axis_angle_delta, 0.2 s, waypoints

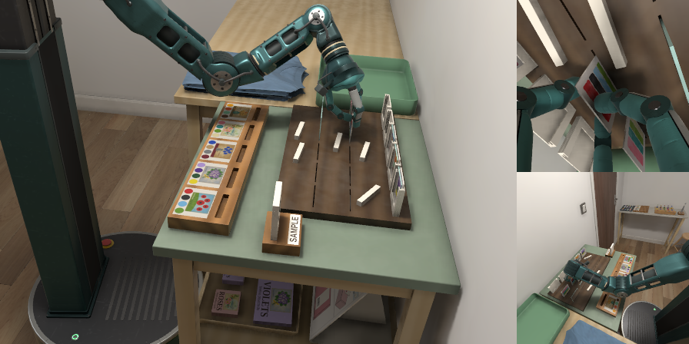R 642 -19 69, 28 -5 -96, -33 93 -15, 21, tips 0 -28 152, 0 0 145, -24 14 153. Base. Camera 376 -1119 649, 4 83 -56, 100 -2 3

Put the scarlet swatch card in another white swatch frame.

position: 0.0 0.0 0.6; rotation: 0.13 -0.45 -0.88 0.1; gripper: 2.3; thumb: 0.0 0.2 -0.1; index: -0.7 -0.5 -0.6; middle: 0.2 -0.1 -0.1
base: 0.0 0.0 0.0
